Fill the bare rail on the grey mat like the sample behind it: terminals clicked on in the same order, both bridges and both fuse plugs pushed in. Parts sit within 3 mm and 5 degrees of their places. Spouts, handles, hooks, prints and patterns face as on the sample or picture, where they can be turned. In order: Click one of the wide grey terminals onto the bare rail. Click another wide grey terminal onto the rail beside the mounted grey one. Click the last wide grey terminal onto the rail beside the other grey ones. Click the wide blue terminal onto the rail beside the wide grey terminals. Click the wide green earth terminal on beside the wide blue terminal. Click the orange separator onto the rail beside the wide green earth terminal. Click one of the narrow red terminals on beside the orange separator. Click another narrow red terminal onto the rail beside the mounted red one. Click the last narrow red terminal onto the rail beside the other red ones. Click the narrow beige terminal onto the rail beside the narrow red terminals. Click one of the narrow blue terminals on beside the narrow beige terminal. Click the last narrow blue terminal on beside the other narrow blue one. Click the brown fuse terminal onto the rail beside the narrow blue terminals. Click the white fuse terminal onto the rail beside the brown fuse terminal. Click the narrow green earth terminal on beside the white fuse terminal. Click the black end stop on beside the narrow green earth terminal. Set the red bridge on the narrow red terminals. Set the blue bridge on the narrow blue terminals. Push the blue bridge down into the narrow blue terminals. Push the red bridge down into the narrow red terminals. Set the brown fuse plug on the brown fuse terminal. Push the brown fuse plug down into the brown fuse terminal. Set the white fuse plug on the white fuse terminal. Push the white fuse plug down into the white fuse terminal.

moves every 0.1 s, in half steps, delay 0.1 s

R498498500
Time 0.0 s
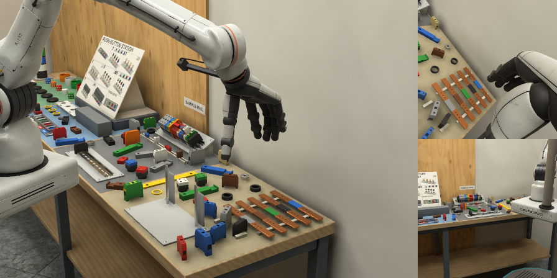C520 R518620572499600500558500581136t521485675i530648677m506649678r482650673l460647646e413522579

Ri499500500m500498500
Ri497500500m500473498r500485502l500497502
Ri494500500m501437479r501441491l502469509
Ri493500499m502422446r502416458l509424494
Rm503443439r503428424l511413455
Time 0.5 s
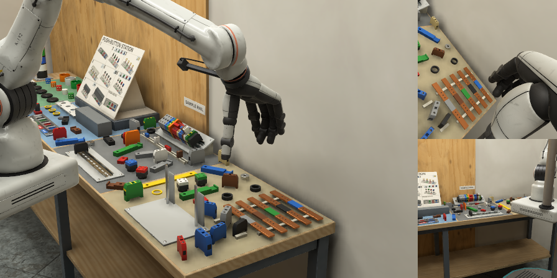C520 R517620572499600500558501581111t521484675i524647677m507586656r483590662l463611655e413522579

Rm502476456r501466433l506444432
Rr501494464l502483451
Rm500498491l501501480
Rm500500493r501500497l500502494
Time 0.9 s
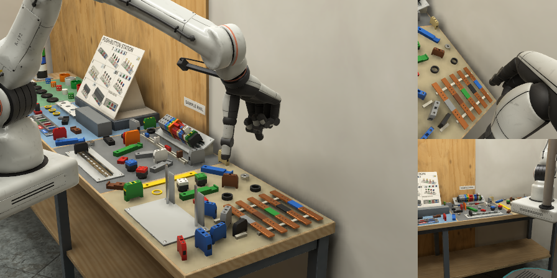C520 R518620572499600500558500581097t521484675i522643678m509562611r485557595l469554590e413522579

Rl501502495 B499504500
Rl500501496 B496513500
B491525500
B487537500
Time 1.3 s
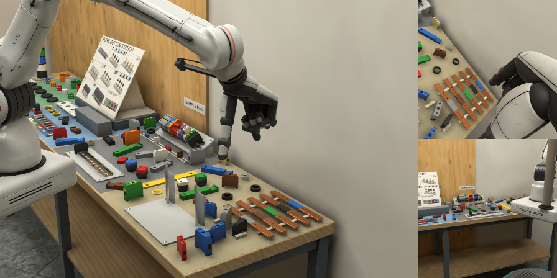C520 R513620574499600500558501581097t521484675i522643678m509562606r486556594l469556585e408522580

B484547499
Rl501500500 B482554499
Rr500501500 B481558500
B480559500
